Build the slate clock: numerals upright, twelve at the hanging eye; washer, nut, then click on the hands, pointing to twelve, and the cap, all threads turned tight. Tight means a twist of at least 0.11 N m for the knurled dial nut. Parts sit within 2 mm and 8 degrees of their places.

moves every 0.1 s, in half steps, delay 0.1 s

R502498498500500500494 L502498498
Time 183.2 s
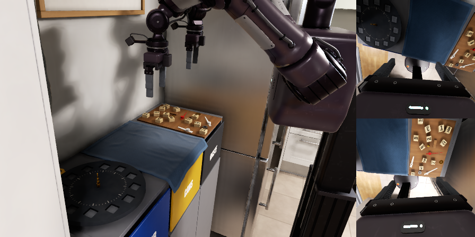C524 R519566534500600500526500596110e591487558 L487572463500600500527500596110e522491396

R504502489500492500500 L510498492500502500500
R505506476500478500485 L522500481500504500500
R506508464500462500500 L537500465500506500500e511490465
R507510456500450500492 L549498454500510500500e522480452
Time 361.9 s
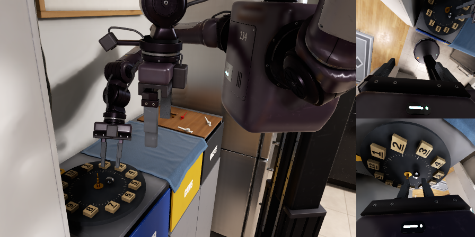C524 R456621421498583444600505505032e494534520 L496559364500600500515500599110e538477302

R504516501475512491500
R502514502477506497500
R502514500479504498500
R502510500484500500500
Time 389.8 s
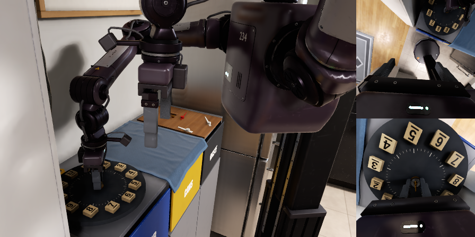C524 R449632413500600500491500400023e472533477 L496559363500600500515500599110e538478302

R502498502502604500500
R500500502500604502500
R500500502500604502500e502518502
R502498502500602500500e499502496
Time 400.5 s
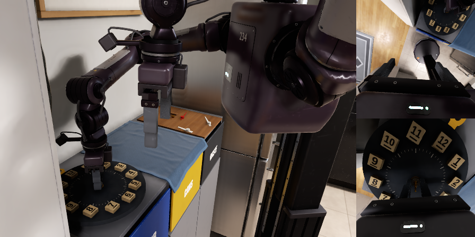C524 R449632413501600500482500598029e473540478 L496559363500600500515500599110e538478302

hold
hold
R502498502500492502500
R502498502500454502500
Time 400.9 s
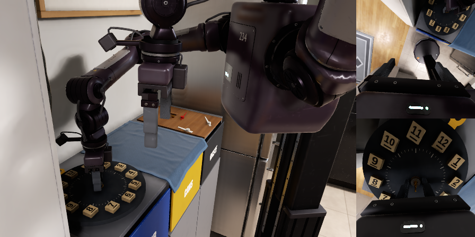C524 R449632413500600501480499598034e473539478 L496559363500600500515500599110e538478302

R502498502500414500500
R502498502500396498500
R502500502500392500500e496476491
R500500502498394500500
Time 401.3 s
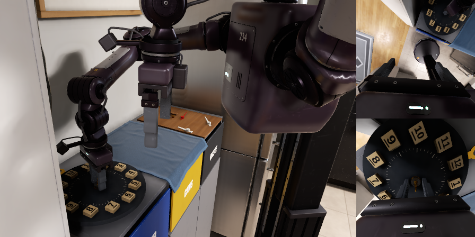C524 R449632413500600500419500558034e473535477 L496559363500600500515500599110e538477302

R500498502500394500500e496474491
R502498502500392500500
R502498502500392500500e494472483
R502498502500394500500
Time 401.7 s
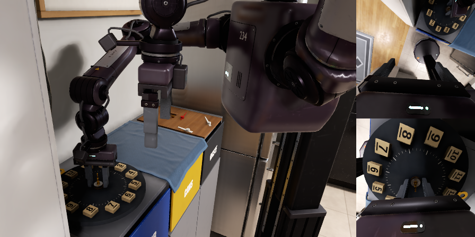C524 R449632413500600500402500480034e472529475 L496559363500600500515500599110e538477302

R502498502500394500500
R502498502500392500500e496468480
R502498502500392500500
R502498502500394500500
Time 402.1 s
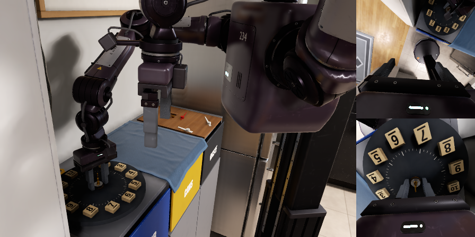C524 R449631413500600500449500414034e471522472 L496559363500600500515500599110e538477302

R503498503500402500500
R501498504500440500500
R500498502500480500500
hold
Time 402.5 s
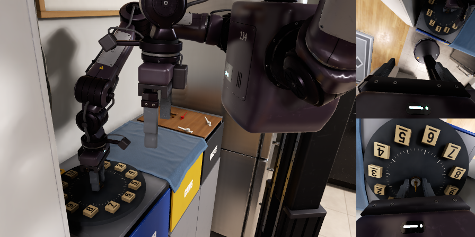C524 R449631413500600501494501400034e471519470 L496559363500600500515500599110e538477302

R502500502498500500480
hold
hold
hold
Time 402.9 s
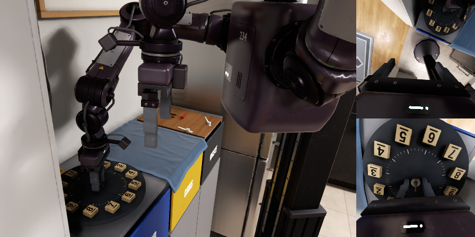C524 R449632413500600500494500400031e471519470 L496559363500600500515500599110e538477302

hold
hold
R502498502500508500500
R502498502500544500500e500512500
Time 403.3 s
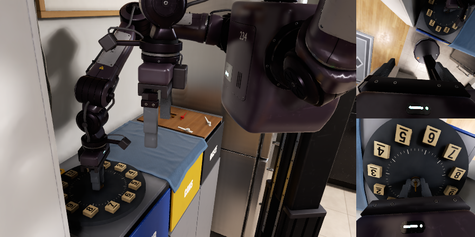C524 R449632413500600500492500400025e471519470 L496559363500600500515500599110e538477302

R500498502500584500500
R501498504500600500500
R503500503500602500500e498528509
R502500502500604500500
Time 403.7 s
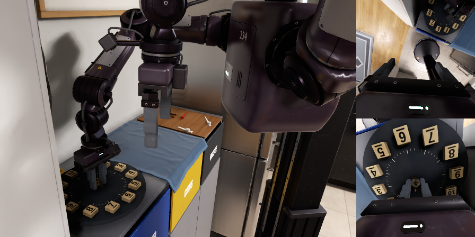C524 R449632413500600500429500430025e471524473 L496559363500600500515500599110e538477302

R502498502500604500500
R502498502500602500500
R500498502500604500500e503528505
R502500502500604500500
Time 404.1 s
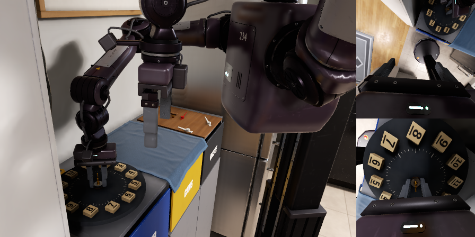C524 R449631413500600500400500503025e472531476 L496559363500600500515500599110e538477302

R502500502500596500500
R503498503500558500500
hold
R502498502500502500500
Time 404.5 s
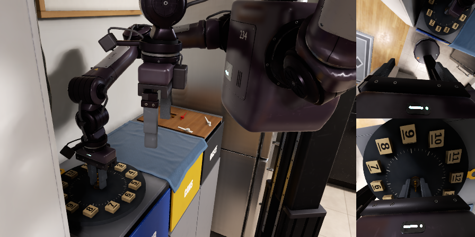C524 R449631413500600500412500547025e473535477 L496559363500600500515500599110e538477302

hold
R502500502500506500500
R502500502500534500500e499502496
R502498502500562500500
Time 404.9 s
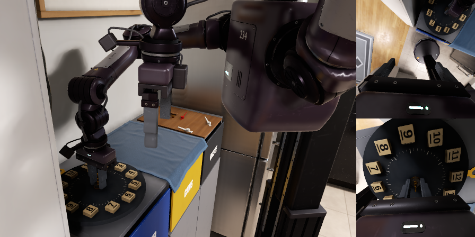C524 R449632413500600500418500557025e473535477 L496559363500600500515500599110e538477302

R502498502500574500500
R502498502500578500500
R500500502500576500500
R502500502500570500500
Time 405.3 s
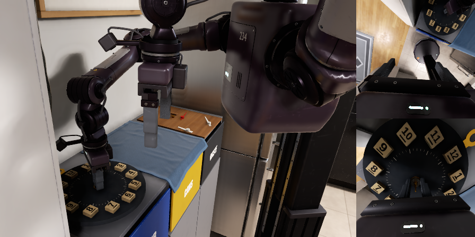C524 R449632413500600500463500593025e473539478 L496559363500600500515500599110e538477302

R502498502500544502500
hold
R502498502500502500500
hold
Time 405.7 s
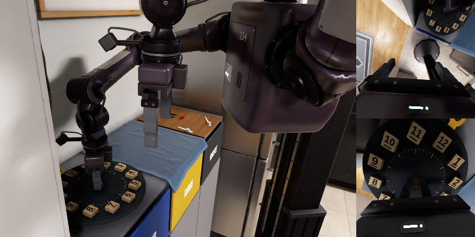C524 R449632413500600500482500598025e474541479 L496559363500600500515500599110e538477302

R502498502500500500510
hold
hold
hold
R502498502500492500500
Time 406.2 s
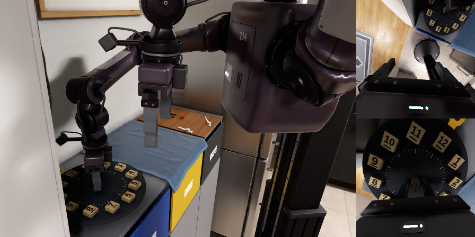C524 R449632413500600500482500598035e474541478 L496559363500600500515500599110e538477302

R502498502500454500500e497486495
R502498502500414500500
R502500502500396500500e494474491
R502500502500392500500
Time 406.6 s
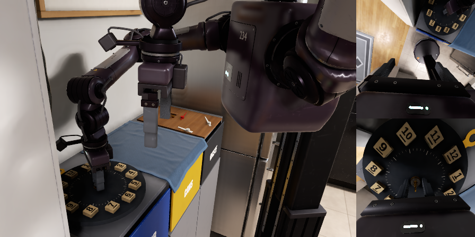C524 R449632413500600501433500574035e473536478 L496559363500600500515500599110e538477302

R502498502500392500500
R502498502500394498500e495472489
R500498502500394500500
R500498502500394500500
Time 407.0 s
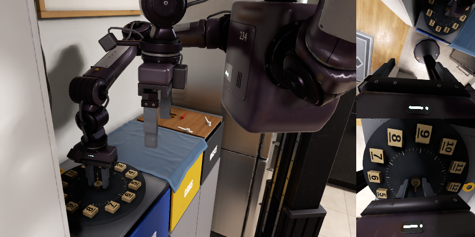C524 R449632413500600500400500501035e472530476 L496559363500600500515500599110e538477302

R502498502500392500500
R502498502500392500500e496472482
R502498502500394500500
R502498502500394500500e496466482
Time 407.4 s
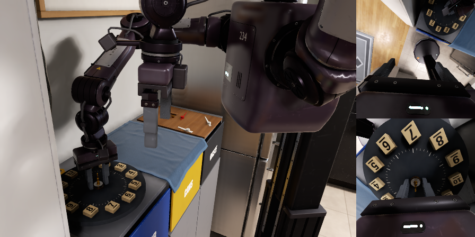C524 R449632413500600501432500427035e471524473 L496559363500600500515500599110e538477302

R502498502500394500500
R502498502500400500500
R502500502500438500500
hold
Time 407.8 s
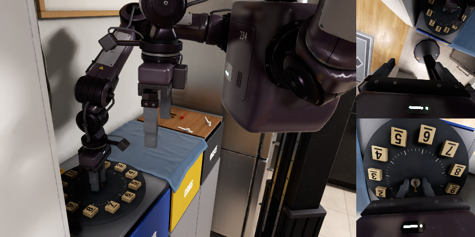C524 R449631413500600501491501400035e471519470 L496559363500600500515500599110e538477302

hold
R501498504498500500480
hold
R502498502
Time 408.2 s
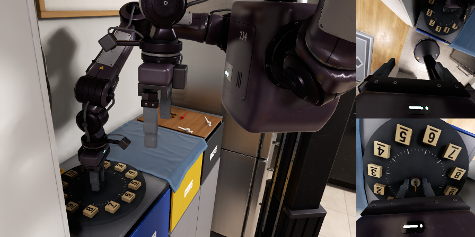C524 R449632413500600500494500400035e471518470 L496559363500600500515500599110e538477302

hold
hold
hold
R502500502500508500500
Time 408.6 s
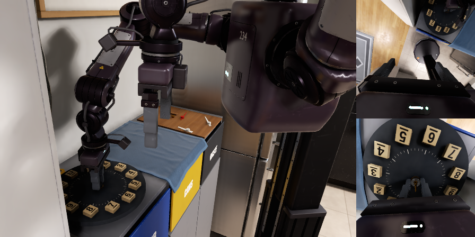C524 R449631413500600500494500400025e471518470 L496559363500600500515500599110e538477302

R502500502500544500500
R502500502500584500500
R503500503500600500500e498528511
R502500502500604500500
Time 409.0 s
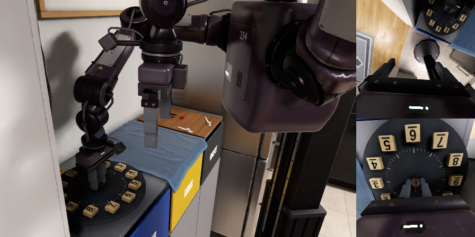C524 R449631413500600500444500417025e471523473 L496559363500600500515500599110e538477302

R502500502500604500500
R503500503500602500500
R502500502500602500500e504524507
R502500502500604500500
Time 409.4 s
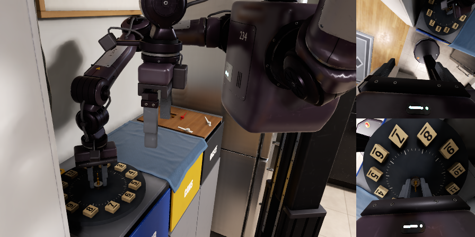C524 R449631413500600500402500482025e472529475 L496559363500600500515500599110e538477302

R502500502500604500500
R502498502500596500500
R500500502500558500500
R500500502500520500500
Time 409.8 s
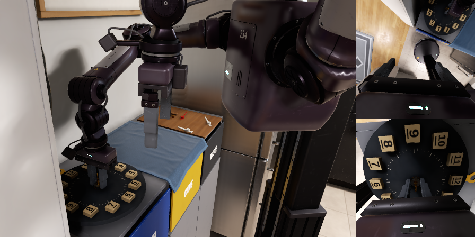C524 R449631413500600500411500546025e473535477 L496559363500600500515500599110e538477302

hold
hold
R502498502500532500500e500504500
R502498502500566500500
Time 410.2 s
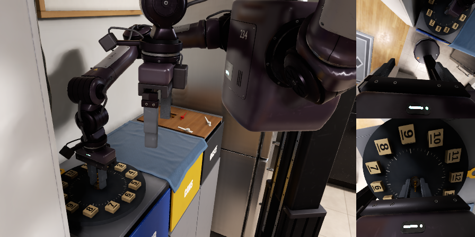C524 R449631413500600500417500556025e473535477 L496559363500600500515500599110e538477302

R502498502500576500500
R502500502500576502500
R502500502500576502500e502510498
R502500502500572500500
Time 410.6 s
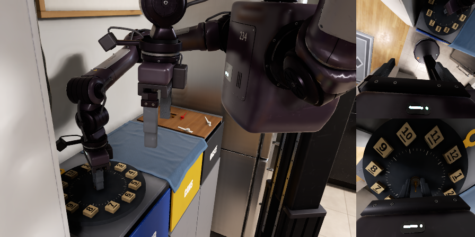C524 R449631413500600500463500593025e473539478 L496559363500600500515500599110e538477302

R502500502500544500500
R500500502500514500500
hold
R502498502
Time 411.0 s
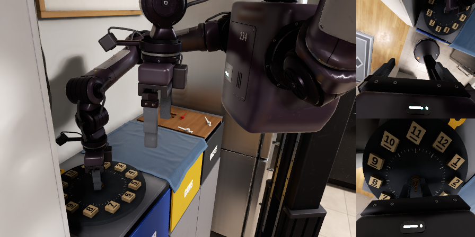C524 R449631413501600501482500598025e474540478 L496559363500600500515500599110e538477302

R502498502500500500510
R502498502500500500509
hold
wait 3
R502500502498492500500
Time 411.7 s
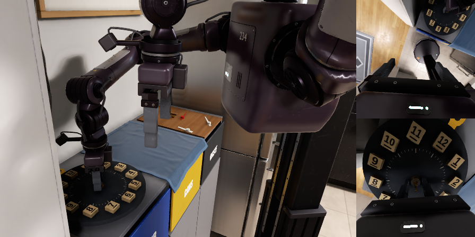C524 R449631413500600501482499598034e474540478 L496559363500600500515500599110e538477302

R502500502498454500500
R502498502500414500500
R502498500500396500500
R500498502500392500500e493470487
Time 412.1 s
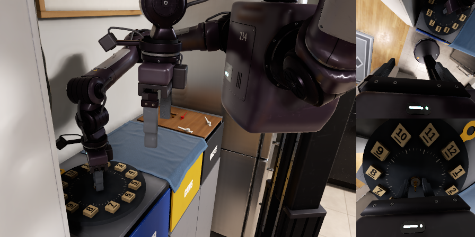C524 R449632413500600500441500581034e473537478 L496559363500600500515500599110e538477302

R502498502500392500500
R502498502500394500500
R502500502500394500500
R500498502498392500500
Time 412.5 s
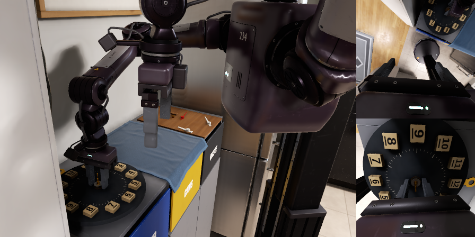C524 R449632413500600500401500511034e472531476 L496559363500600500515500599110e538477302

R502498502500392500500e497470484
R502498502500394500500
R502498502500394500500
R502498502500392500500e496468482
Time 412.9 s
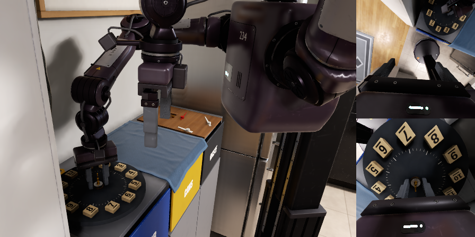C524 R449632413500600500425501434034e471525473 L496559363500600500515500599110e538477302

R502498502500394500500
R500498502500402500500
R502498502498438500500
hold
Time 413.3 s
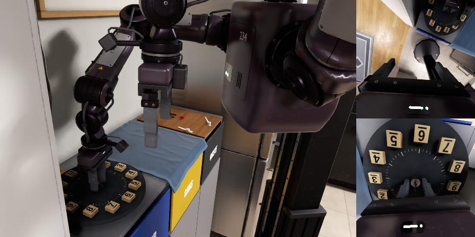C524 R449631413500600501490501400034e471519470 L496559363500600500515500599110e538477302

R501500504500498500500
R500500502500500500481
hold
R502498502
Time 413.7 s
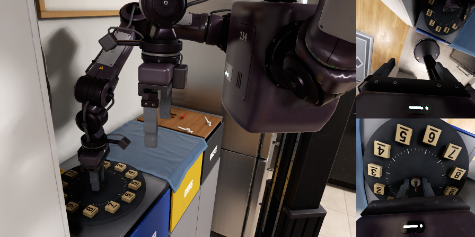C524 R449632413500600500494500400034e471519470 L496559363500600500515500599110e538477302

hold
hold
hold
R502498502500508500500
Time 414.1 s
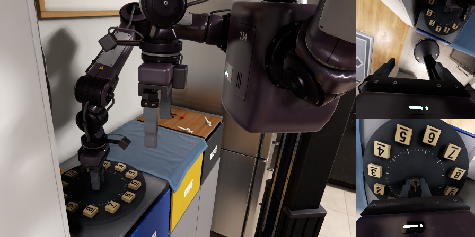C524 R449632413500600500494500400024e471519470 L496559363500600500515500599110e538477302

R502498502500546500500
R502500502500584500500e500524508
R502500502500600500500
R502498502500602500500
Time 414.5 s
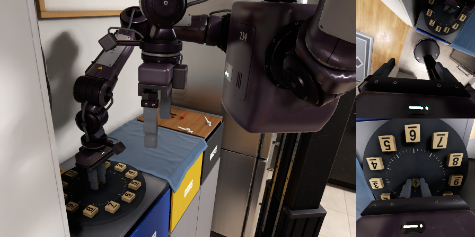C524 R449632413500600500444500417024e471523473 L496559363500600500515500599110e538477302

R503498503500602500500
R502498502500604500500e502526508
R502500502500604500500
R500500502500604500500
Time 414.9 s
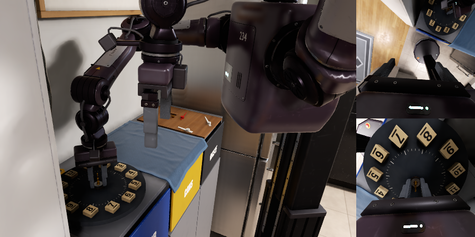C524 R449632413500600500401500483024e472530476 L496559363500600500515500599110e538478302

R502498502500602500500
R502498502500596500500e502518500
R502500502500558500500
R502500502500520500500
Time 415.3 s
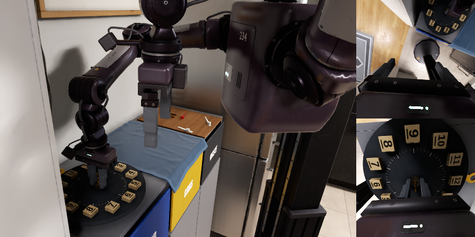C524 R449632413500600500411500546024e472534477 L496559363500600500515500599110e538477302

hold
hold
R502498502500532500500
R502498502500566500500
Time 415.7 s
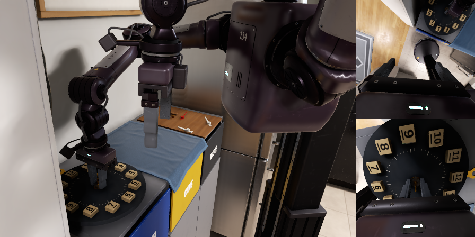C524 R449632413500600500417500556024e473535477 L496559363500600500515500599110e538477302

R500498502500576500500
R502498502500576500500
R502498502500576502500
R502500502500572502500
